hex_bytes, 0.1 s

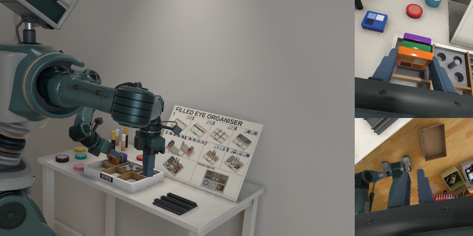R -60 445 1153, 0 100 0, 52 0 -86, 13. L -230 530 1549, 49 58 64, 79 1 -61, 53. Base. Camera 604, 2 23 97, 100 -7 0

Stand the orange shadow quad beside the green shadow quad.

800800800800800800E1E80B8088118008008008FF800800800
